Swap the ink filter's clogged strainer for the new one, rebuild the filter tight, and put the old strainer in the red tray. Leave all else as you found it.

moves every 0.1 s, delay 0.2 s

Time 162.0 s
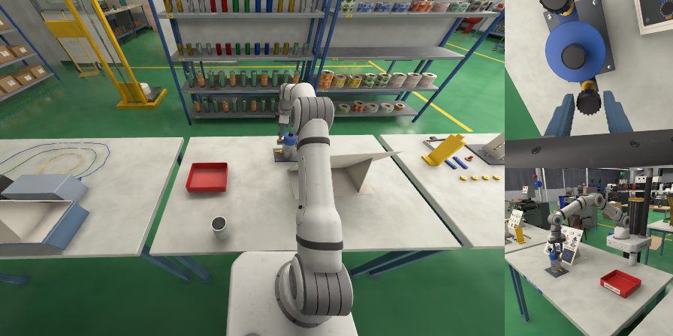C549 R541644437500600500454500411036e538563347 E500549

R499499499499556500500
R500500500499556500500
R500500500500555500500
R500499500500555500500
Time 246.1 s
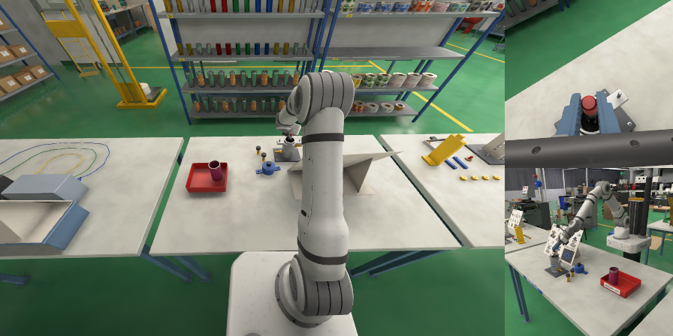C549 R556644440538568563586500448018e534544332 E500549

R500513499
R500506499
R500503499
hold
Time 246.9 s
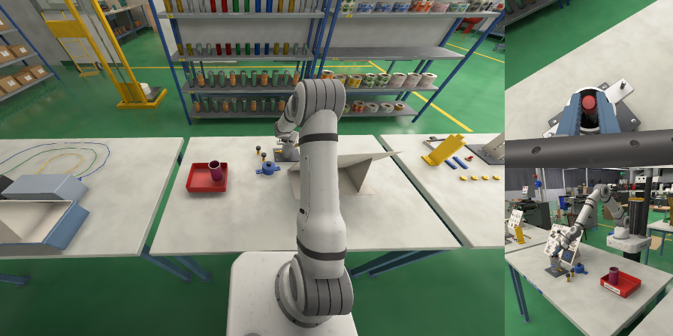C549 R556651440538568563586500448018e534547336 E500549

hold
hold
hold
R500498500
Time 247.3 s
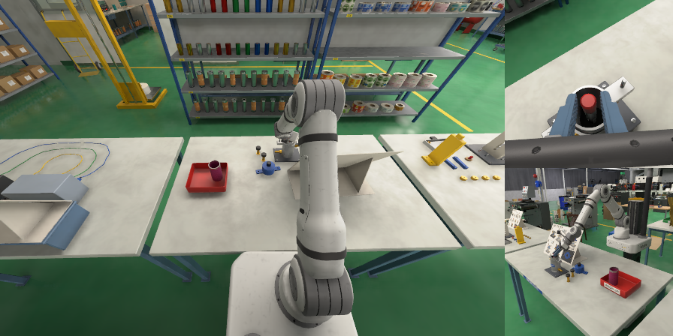C549 R556652440538568563586500448033e534547336 E500549

R500490500
R499480499500500500508
R495476495501499500500
R488479489500497500500
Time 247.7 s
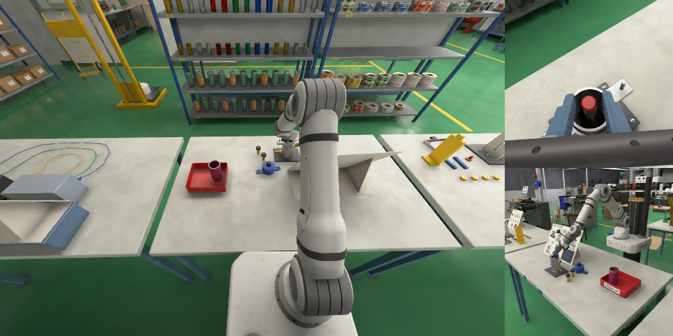C549 R555646439538568563586500449033e534545334 E500549

R479489479500496500500
R471500470500495500500
R467510467500495500500
R467516467500495500500
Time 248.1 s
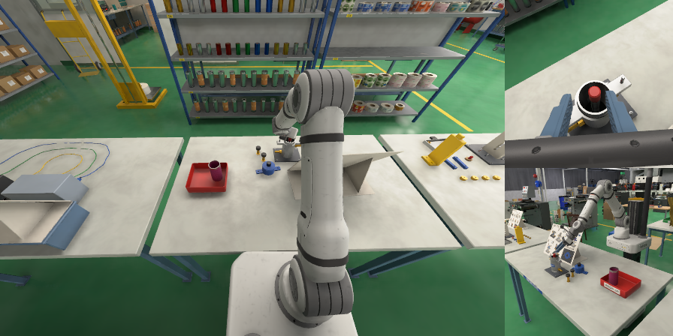C549 R547643431534568565588500453041e531539327 E500549

R468520468499495500500
R469522468499495500500
R471524470500495500500
R473526473500495500500
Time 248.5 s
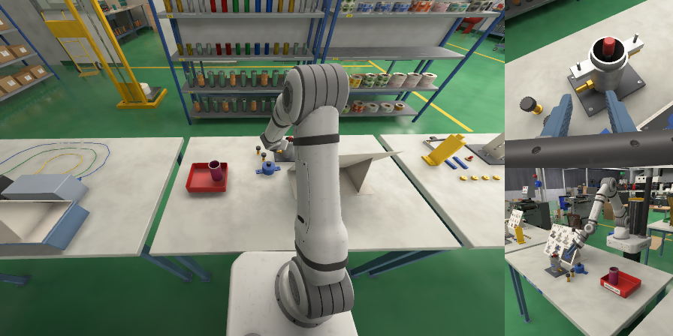C549 R531652416529568568592500461041e525537324 E500549

R480523480499496500500
R488518488
R495511494500499501500
hold
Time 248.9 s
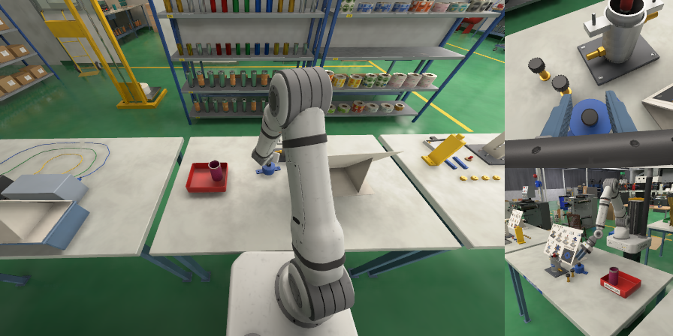C549 R523661409525568569594500466041e520539325 E500549

hold
R500499500
R500501500
R500508500
R501516500
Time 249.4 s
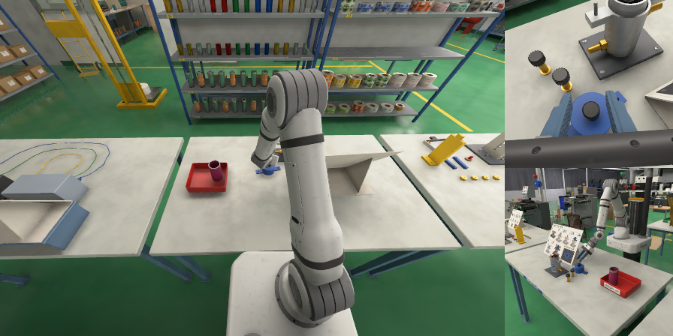C549 R523661409525568569594500466041e519540326 E500549

R501519500
R500518500
R500512500
R500506500
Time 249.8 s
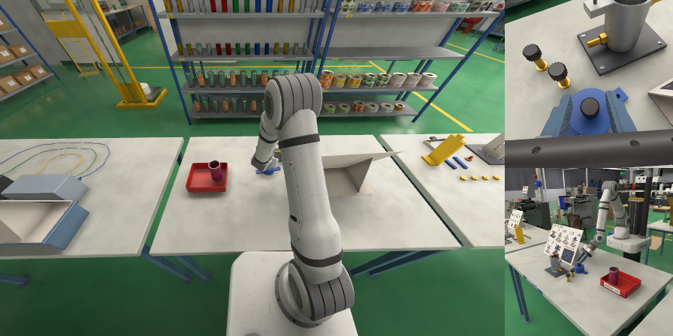C549 R524668409525568569594500466041e518544331 E500549

hold
hold
R500500500500500499460
hold
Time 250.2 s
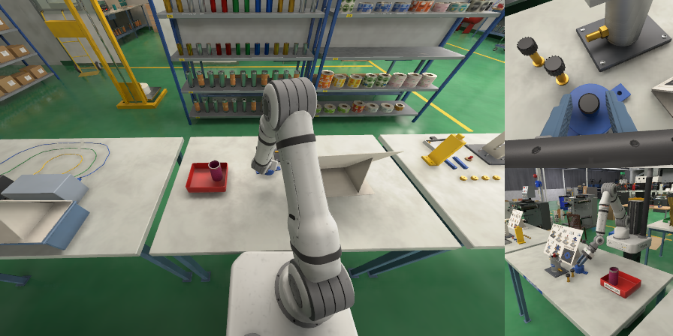C549 R523670409525568569594500466041e518546332 E500549

hold
hold
hold
hold
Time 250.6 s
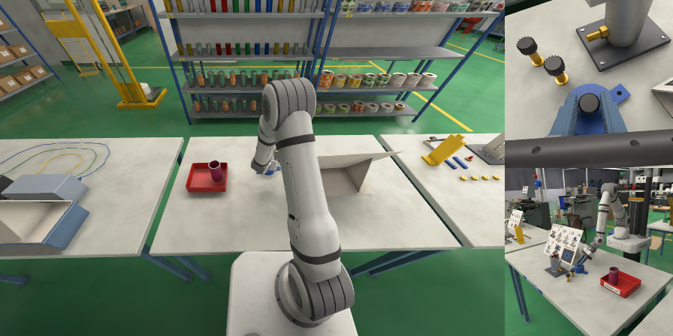C549 R523670409525568569594500466025e518546332 E500549

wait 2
R500487500
R501474500500501500500
R504460503500502500500
R507451507500504500500
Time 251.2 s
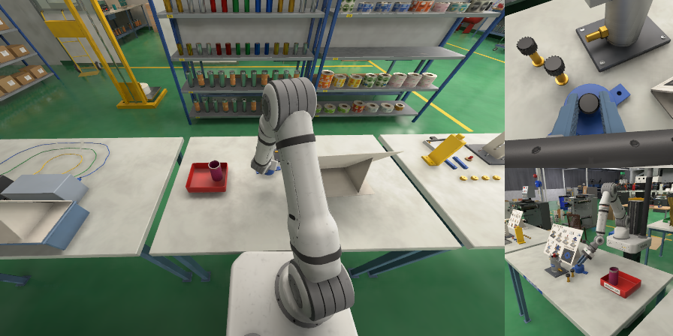C549 R524667409525568569594500466025e519542328 E500549

R512449513500505501500
R518452518500505501500
R524458524501504500500
R528464529501504500500
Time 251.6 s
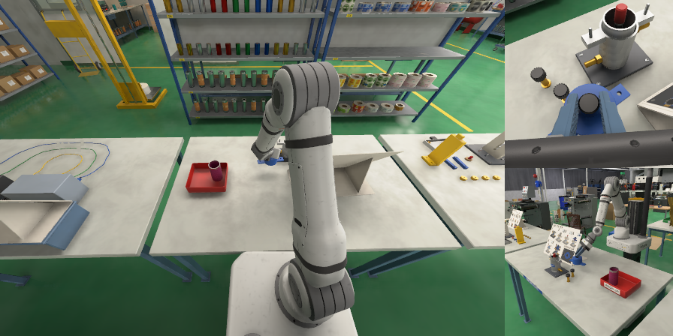C549 R529645414530569566591500459025e524533318 E500549

R531470533500505500500
R534476535500505499500
R536484536501504499500
R535491535501504500500
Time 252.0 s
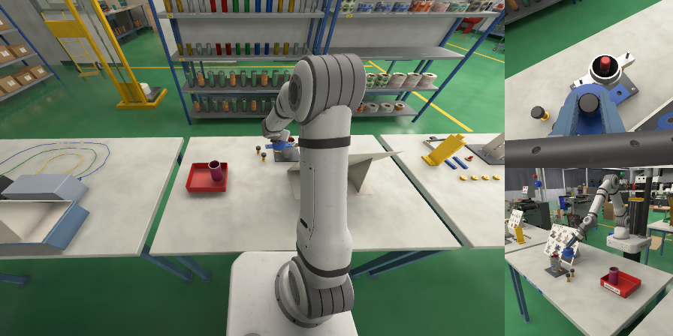C549 R543632427534569564588500453025e530532319 E500549

R528500528500504500500
R519506519
R509505509501501499500
R503501502
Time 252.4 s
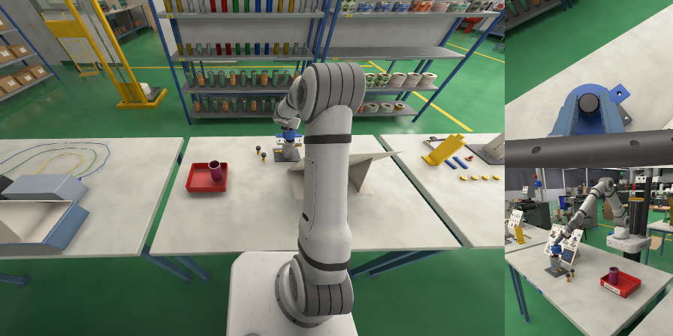C549 R555632439538569562586500448025e534538326 E500549

hold
R499500499
R499501500
R500506499
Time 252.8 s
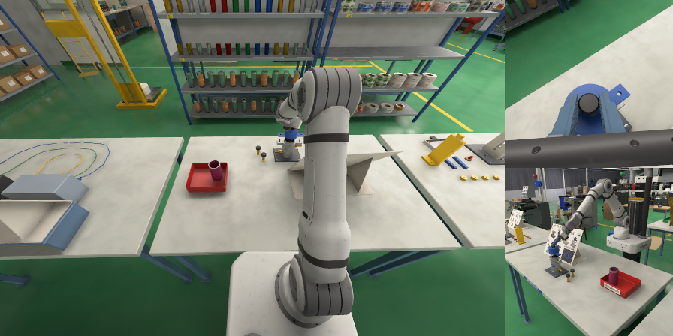C549 R556632440538568563585500448025e534539327 E500549

R500512499
R500513499
R500510500
R500507499
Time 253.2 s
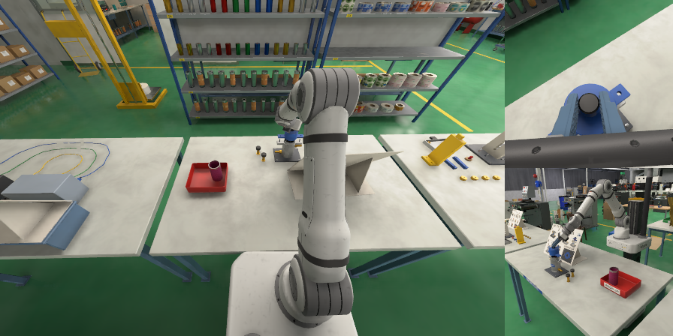C549 R556636439538568563585500448025e534540329 E500549

R500506499
R500505499
R500504500
hold
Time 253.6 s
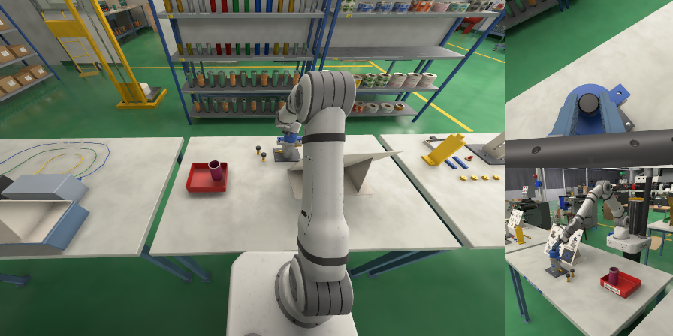C549 R556640439538568563585500448025e534542330 E500549

hold
R500499499
hold
hold
R500503500
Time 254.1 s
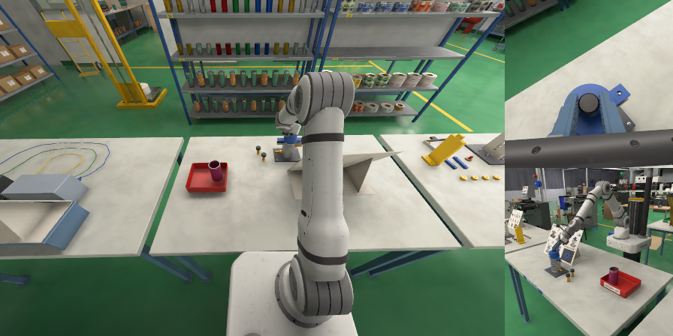C549 R556640439538568563585500448025e534542331 E500549

R500508500
R500508500
R500506499
R500503499
